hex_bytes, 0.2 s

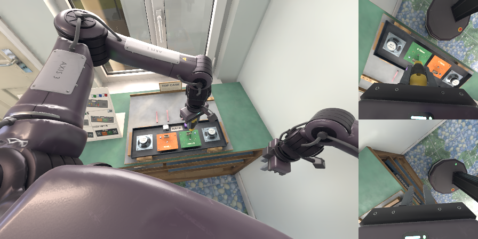R 342 555 164, 0 100 1, -37 0 -93, 25. L 60 525 340, 0 100 0, -83 0 -56, 31. Base. Head 22 55. Camera 732, 0 82 57, 100 0 0

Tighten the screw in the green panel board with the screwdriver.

800800800800800800C5F80A7FB7FA8007FB2C1FED800800800800800
